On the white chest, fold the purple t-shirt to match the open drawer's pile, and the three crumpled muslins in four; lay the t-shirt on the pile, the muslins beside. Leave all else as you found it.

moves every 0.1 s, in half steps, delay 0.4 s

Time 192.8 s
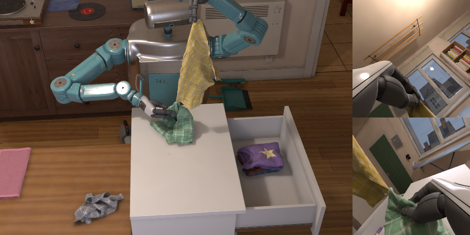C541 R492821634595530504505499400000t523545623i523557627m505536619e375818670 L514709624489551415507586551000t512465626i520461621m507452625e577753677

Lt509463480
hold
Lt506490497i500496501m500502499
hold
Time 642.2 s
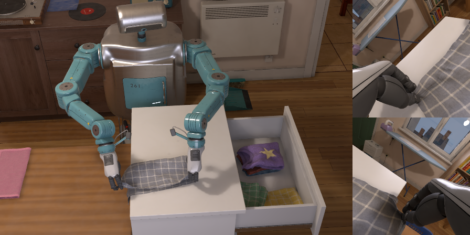C541 R444844554518598492504492400000t515539625i521550626m504548626e388802639 L512843563499599517497483599000t515460625i522449626m504453626e540798646

hold
R499500497t500506498i499496499m501499499 Lt501493498i499504499m500501499
Rt500497499i500506500m500509500 L500500496t501503499i499494500m499491500
R500498496t500487499i500517501m500518500 L501500494t500514500i499483501m500482500
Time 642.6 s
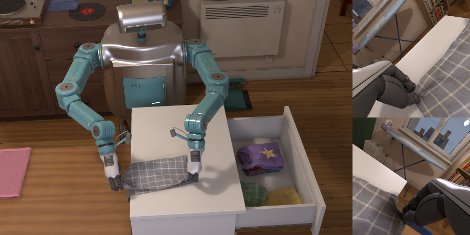C541 R444845554518598492504491400000t515539625i521550626m504548626e388802639 L512844563499598517497483598000t515460625i522449626m504452626e539798646

R500498496t500484500i500520500m500521500 L501498494t500518500i499480500m500480500
R501498494t500486500i500517500m500516500 L500498496i500484499m500486499
Ri500508499 L500498496m500491500
R500500496 L501500494
R501500494 L501500494
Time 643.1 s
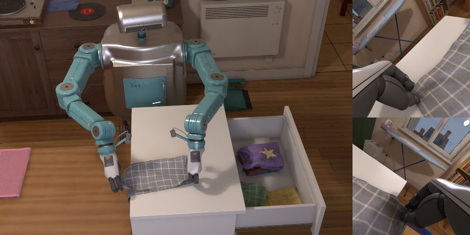C541 R443845553518598492504492400005t515536624i521555626m504555626e389802639 L512844562499598517497483598004t515463624i521444626m504444626e538798646

R501500494 L501500494m500499500
R501498494 L499498493
R500498496 L499498493
R500498496 L501498494
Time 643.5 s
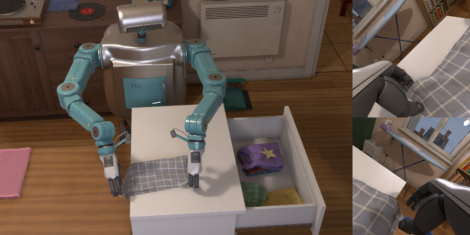C541 R443844552518598492504492400034t515522624i521571626m504571626e390802639 L512844561499598517497483598033t515478625i521428625m504430625e536798645

hold
R501500498
hold
hold
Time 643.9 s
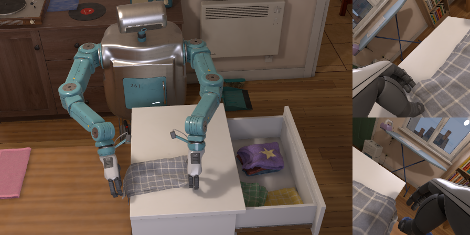C541 R444844551518598492504492400035t515522624i521572625m504571626e392802639 L512844560499598517497482598035t515478625i521428625m504428626e533798645

hold
R502490501499500502500 L500492500498500499500
R502480501 L499484502496500498500
R505470504498500504500 L498476504492500499500
R508470508500500504500 L499474508489500500500e542484510
R513478510502500505500 L499480513489500500500
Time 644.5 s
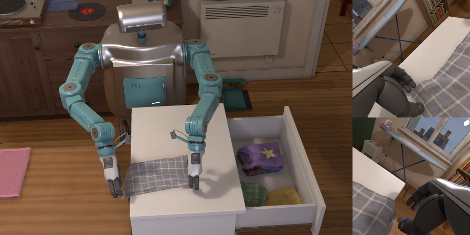C541 R444844550518598492504491400035t515522624i521572625m504571626e392802638 L512843559499598517497483598035t515478625i521428625m504428626e532798644

R517488512504500506500 L495490517491500500500
R526494516506502505500 L491498520491500500500
R532498516506502505500 L489498524491500500500
R534500517506500505500 L490500526493500501500
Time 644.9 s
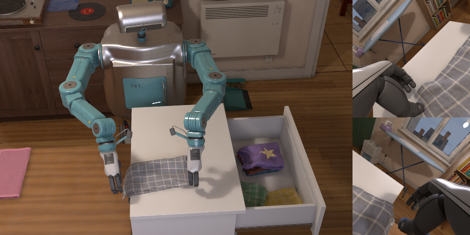C541 R444839551516598492504491400035t515522624i521572625m504571626e393799639 L512839560500599512497488599035t515478625i521428625m504428626e538796646

R531502518505500504500 L489502524494500499500
R529508517505500504500 L491508520496500500500
R528512517505500504500 L492512518496500500500
R522514514505500504500 L494514513
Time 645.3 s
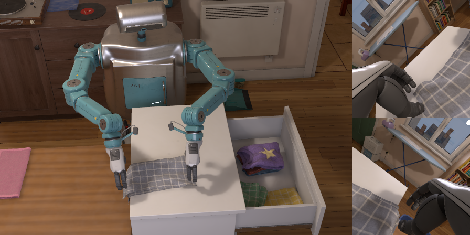C541 R449837554512599495503495400035t515522624i521572625m504571626e397797638 L510838564500600505497495600035t515478625i521428625m504428626e547795649

R516512509503500503500 L496512509
R508508506 L498506505500500500500
hold
hold
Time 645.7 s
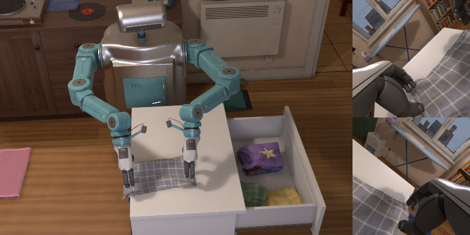C541 R455839558509600499503499400035t515522624i521572625m504571626e402797638 L508839568500600501496499600035t515478625i521428625m504428626e552796651

hold
R500504500 L498504499
R499508502499500502500 L498510499
R499514506500500504500 L498514499
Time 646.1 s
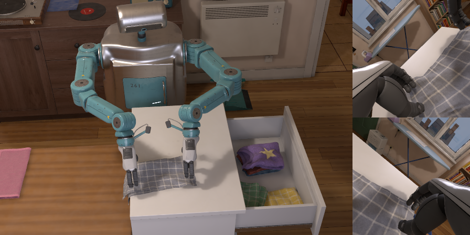C541 R458840560507600500503500400035t515522624i521572625m504571626e404798638 L508841570500600500496500600035t515478625i521428625m504428626e553796651

R499518508499500506500e498498499 L498516499
R499518508499500506500 L497518501
R499516506499500506500 L499520502
R499516506499500506500 L500518500
R500512504500500504500 L501512498
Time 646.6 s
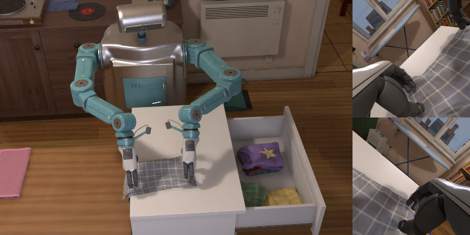C541 R457842560506600500503500400035t515522624i521572625m504571626e404798638 L508842569500600500496500600035t515478625i521428625m504428626e553797651

R499506502
hold
L500504500
hold
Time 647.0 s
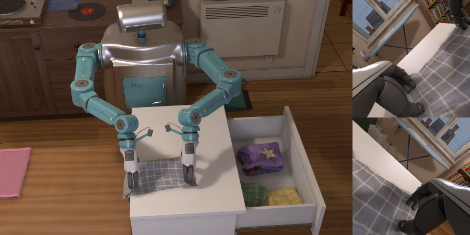C541 R457846562501600500503500400035t515522624i521572625m504571626e404798638 L507846570500600500496500600035t515478625i521428625m504428626e553799651

hold
Rm501501500 Lt501500499
R502500505 L501504503m500499500
R504500511 L503504508
R505500518 L505504513e514492508
R505502522m500500499 L508502517t500498500i500501500m500501500
R505502524 L509502519t500494500i500503500m500502500
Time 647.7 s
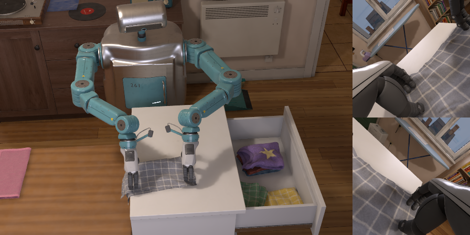C541 R457846562500600500503500400035t515522624i521572625m504572625e404799638 L507846570500600500496500600035t515478624i521428625m504429625e553799651

R506500525 L507502518
R508500526m499500500 L508502517i500503500m500502500
R506500525 L508502517m500502500
R506500525m500500501 L508502517
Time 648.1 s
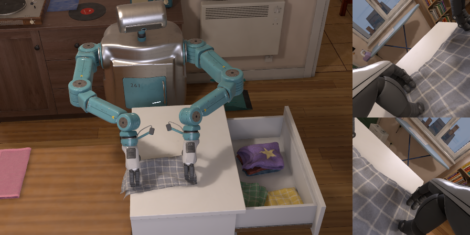C541 R458846565500600500503500400035t515522624i521572625m505572625e401798638 L508846572500600500497500600035t516478624i521428625m504428625e555798652

R507500523 L508502517
R507500523 L508502517t500501500m500501500
R506500525 L507502518
R506500525 L509502519t500502500
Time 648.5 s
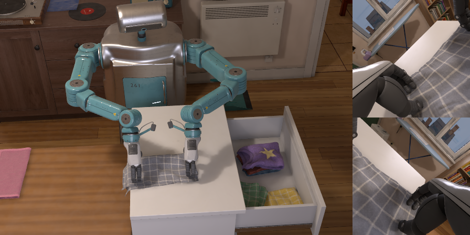C541 R459846571500600500503500400035t515522624i521572625m504572625e398798638 L510846575500600500496500600027t516473624i521431625m504430625e559798654

R507500523e496490500 L508502517
R507502518 L507502514
R505502513 L504502511
R501500507 Li500499500
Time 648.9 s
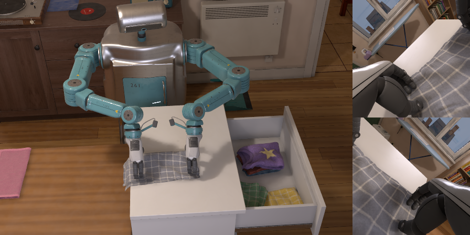C541 R461846576500600500503500400035t515522624i521572625m504572626e396797638 L511846579500600500497500600027t516473624i521431625m504432625e562798656

R501500503
hold
hold
hold
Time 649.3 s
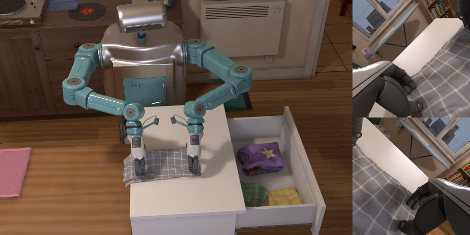C541 R462846580500600500503500400035t515522624i521572625m504572626e395796639 L512846582500600500496500600028t515474624i521431625m504432625e565798658

R498488499497494501500t500497500i500503500m500503500 L502490501
R496472500493486501500t500493500i500508500m500507500 L503476499
R493460501488480501500t500493500i500507500 L503464499
R491460500487476501500 L502462501498502499500t500504501i500498501m500496501
R489470500485474500500 L502470501498504499500
R489482500485472500500 L502480501498506499500i500498500
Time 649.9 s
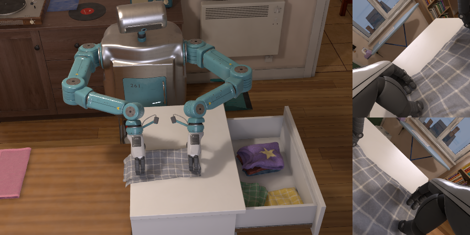C541 R462846580500600499505499400036t515521624i521572625m504573626e395796639 L513846582500600500496500600028t515474624i521431625m504432625e565798658

R487490501484472497500 L503486499497506501500m500499500
R487492501484472497500 L502488501497508501500
R485494500484472497500e455500513 L502490501498508499500
R485494500484472497500e457500514 L502492501498508499500
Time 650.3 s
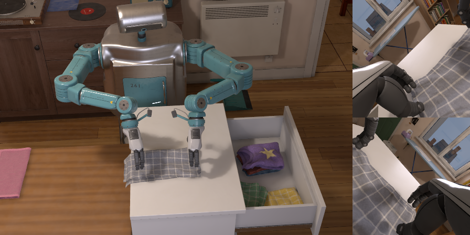C541 R460837580501599488524488404049t515515624i521579625m504579626e388793640 L513838582500600499498501600034t515478625i521429626m504429626e565795659

R485494500484474497500e457510514 L502492501497506501500
R485498500484474497500e459516513 L501494503497506501500
R484496497483474499500 L500494500497508501500
R483496499483472499500 L500494500498508499500
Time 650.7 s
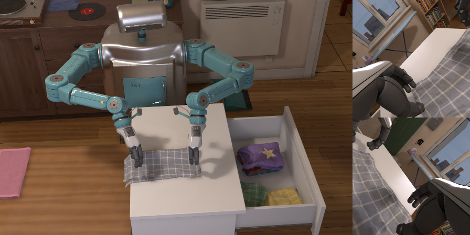C541 R457836579506597477543477413050t515515624i521579625m504579626e378794642 L514836582500600498504502600035t515478625i521428625m504428625e566795660

R485500500484472497500 L502494501498508499500
R485502500485472495500 L502494501498506499500e506492507
R484502497487474494500 L501494503498506499500
R484500497488474492500 L501492503498508499500
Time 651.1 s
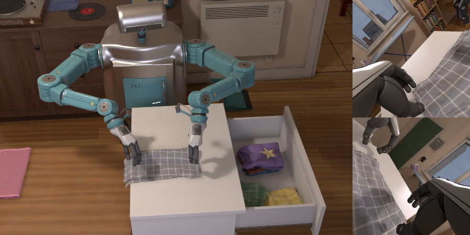C541 R454834579512593467558466426050t515515624i521579625m504579626e370796645 L514835582499600496509504599035t515478625i521428625m504428625e568795661

R483504499488472488500 L502494501498508499500
R485504500490472487500 L502494501496508498500
R486504498491476490500 L500494500496506498500
R489500495491482490500 L500494500498504499500
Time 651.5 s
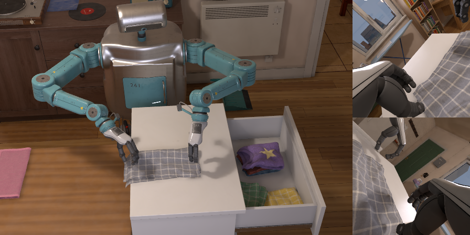C541 R452834578521589461569458441050t515515624i521579625m504579626e362798648 L514833583500600495513505599035t515478625i521428625m504428625e569794662

R489502495493484490500 L500496500499504497500
R488506497493480490500 L500496500499506497500
R484506497490476489500 L501494503496508498500
R484506497489474486500 L501494503496508498500
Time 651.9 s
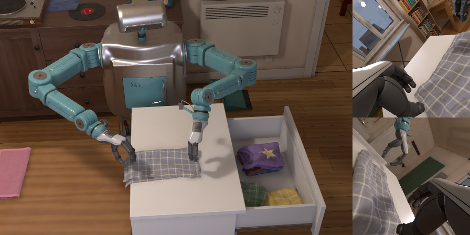C541 R449835578536584460575448458050t515515624i521579625m504579626e358796651 L514832583501600493519507598035t515478625i521428625m504428625e570794663

R484508497489472486500 L502496501497506497500
R484508497487472485500 L500496500499506497500
R484510497487472485500 L502494501498508499500
R486508496490478487500 L502496501496508498500
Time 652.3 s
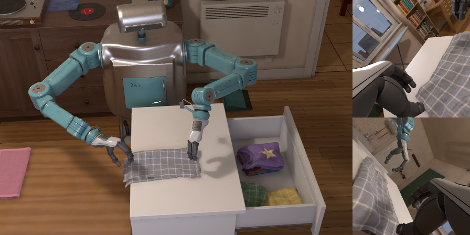C541 R447835577548579461575441472050t515515624i521579625m504579626e356813653 L514831583502600491523508597035t515478625i521428625m504428625e570793663

R491506496493484490500 L502498501
R495504498495490496500
hold
hold
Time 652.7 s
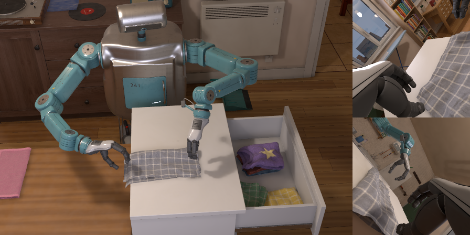C541 R444837577564569467571430494050t515515624i521579625m504579626e361827654 L515830583503599489529510595035t515478625i521428625m504428625e571793664

hold
R500504500500500500500
R500510500501500498500
R500518500500500496500
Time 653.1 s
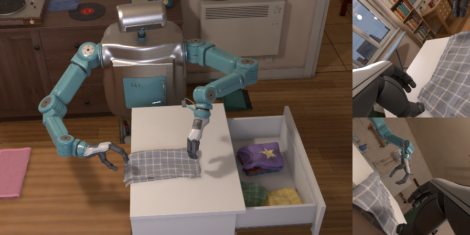C541 R443837577569566469569428500050t515515624i521579625m504579626e365830653 L515830583503599488530511595035t515478625i521428625m504428625e571793664

R500522500501500494500
R500522500501500494500
R502522501500500496500
R500520500500500496500
R500520500500500496500
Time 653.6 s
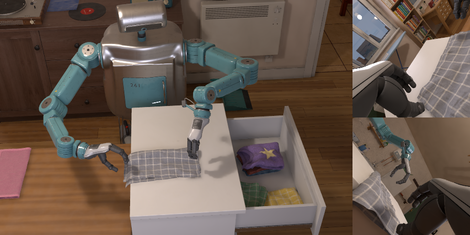C541 R443839577570565469568427500050t515515624i521579625m504579626e365831653 L515830583503599488530511595035t515478625i521428625m504428625e571793664

R504522500
R509522500
R511520500
R514518502
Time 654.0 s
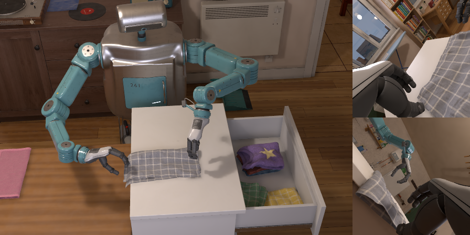C541 R443844577572562469565424500050t515515624i521579625m504579626e367835654 L515830583503599488530511595035t515478625i521428625m504428625e571793664

R517512501
R518508499
R522504501
R525502502
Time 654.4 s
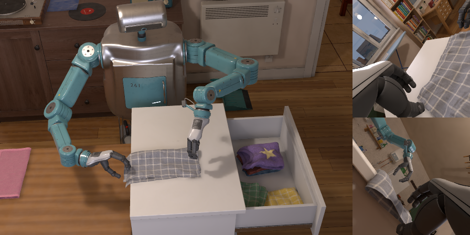C541 R444848577573561469564424500050t515515624i521579625m504579626e369838654 L515830583503599488530511595035t515478625i521428625m504428625e571793664

R523500502e507498494
R520498500e504496495
R511494500e500496496
R503486499e496494498
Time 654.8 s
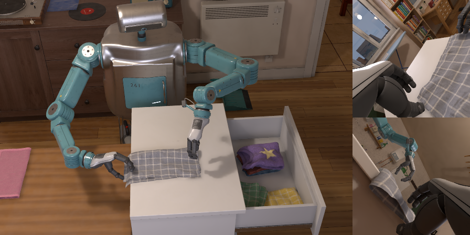C541 R448850577573561469564424500050t515515624i521579625m504579626e371839654 L515830583503599488530511595035t515478625i521428625m504428625e571793664

R498480499
R497478501
R497478501
R498478499
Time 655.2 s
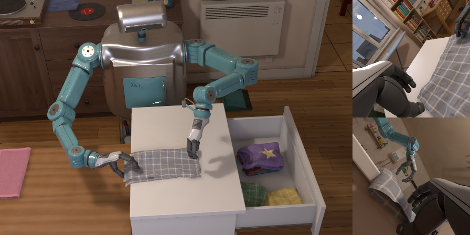C541 R452850577573561469564424500050t515515624i521579625m504579626e372838653 L515830583503599488530510595035t515478625i521428625m504428625e571794664

R501478498
R504480500
R506480501
R506482501
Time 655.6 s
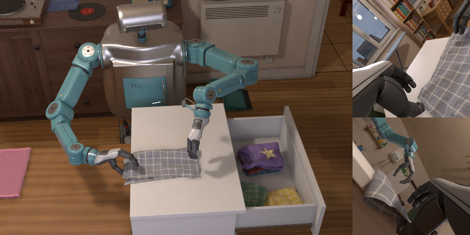C541 R452845577573561469564424500050t515515624i521579625m504579626e371837653 L515830583503599488530511595035t515478625i521428625m504428625e571794664

R506484501
R506490501
R504494500
R502498501
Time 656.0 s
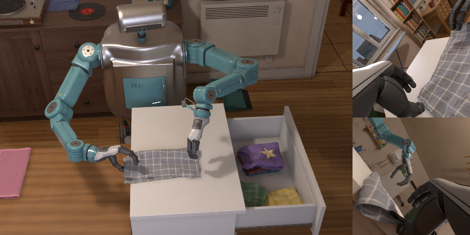C541 R453841577573561469565424500050t515515624i521579625m504579626e370835652 L515830583503599488530511595035t515478625i521428625m504428625e571794664

hold
hold
hold
R500502500t500506500i500495500m500495500
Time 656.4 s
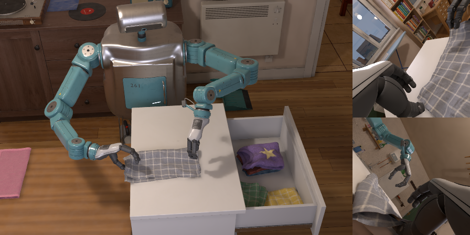C541 R454839577573561469565424500050t515515624i521579625m504579626e371834651 L515830583503599488530511595035t515478625i521428625m504428625e571794664

R498504499
R498504499t500506500i500495500m500494500
R500504500t500504500i500495500m500494500
R499504502t500504500i500495500m500494500
R499506502i500495500m500494500
R498504499t500504500i500495500m500494500
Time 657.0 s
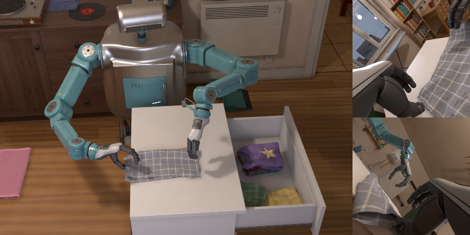C541 R454839577573561469564424500042t515518624i521576625m504576626e371834651 L515830583503599488530511595035t515478625i521428625m504428625e571794664

R498504499t500504500i500495500m500494500
R498504499t500504500i500495500m500494500
R497504501t500504500i500495500m500494500
R496504500t500504500i500495500m500494500
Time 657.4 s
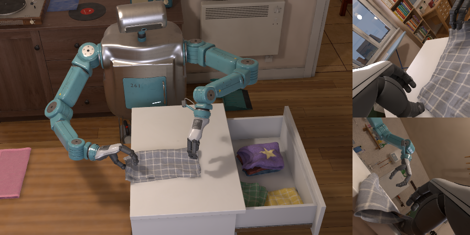C541 R453840577573561469564424500031t515523624i521570625m504569626e370835652 L515830583503599488530511595035t515478625i521428625m504428625e571794664

R496504500t500504500i500495500m500494500
R496504498t500505500i500495500m500494500
R496504498t500505500i500495500m500494500
R497506501t500505500i500494500m500494499
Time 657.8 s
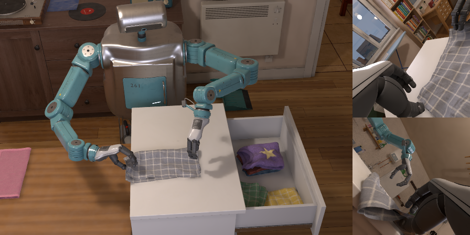C541 R453841577573561469564424500020t515527624i521564625m504561626e371835652 L515830583503599488530511595035t515478625i521428625m504428625e571794664

R497506501t500505500i500494500m500494499
R496504500t500505500i500494500m500494500
Rt500505500i500494499
R498502499t500505500i500494498
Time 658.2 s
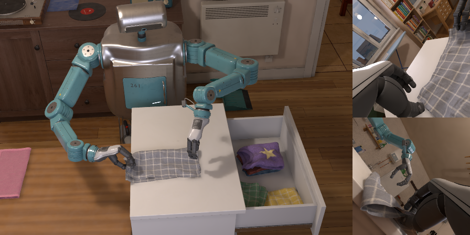C541 R452842577573561469564424500008t515532624i521558626m504554626e370835652 L515830583503599488530511595035t515478625i521428625m504428625e571794664

Rt500507499
Rt500505499i499498500m500498499
Rt500509497i499495498m500497497
Rt501511496i499493497m500496497
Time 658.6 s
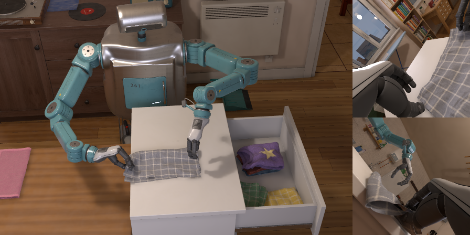C541 R452842577573561469564424500000t515537625i521551626m504548626e370836652 L515830583503599488530511595035t515478625i521428625m504428625e571794664

hold
Ri499493498
hold
R500496500501500503500 L504498502498504499500
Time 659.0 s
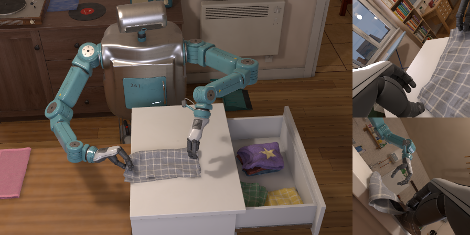C541 R452843577573561469564424500000t515538625i522550625m504548626e370836652 L515830583503599488530511595035t515478625i521428625m504428625e571794664

R502488501499500506500 L513498501499510497500
R506476501499500513500e487466490 L523496502497518497500
R513468501501500518500e488450484 L534496502495526496500
R515464500501500522500 L539496502495530496500
R515466500501500522500 L539496502495530496500
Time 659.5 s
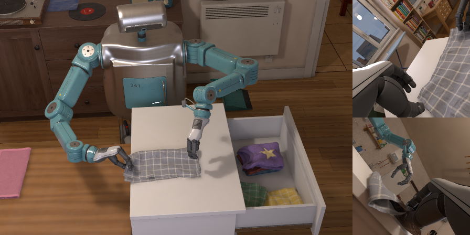C541 R452842577572562469565424500000t515538625i521550625m504547626e370835652 L515829583503599487531511594035t515478625i521428625m504428625e572794664

R519466502500500524500 L537498501495528496500
R522468501499500526500 L536500503495526496500
R525468502499500528500 L536498503495526496500
R527470503500500530500 L536500503495526496500
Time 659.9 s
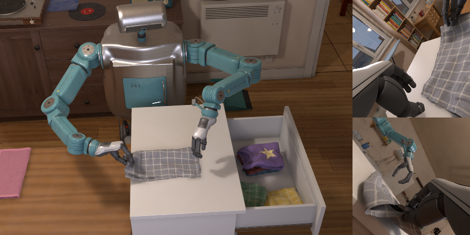C541 R453838577566568469572431500000t515538625i521550625m504547625e368827649 L520829584504599485544512589035t515478625i521428625m504428625e576795668

R529470504501500531500 L534500502495524496500
R530472502500500530500 L533500504495524496500
R532474501499500532500 L533500504495522498500
R534478502499500532500e552434486 L533502504496522498500e506502507
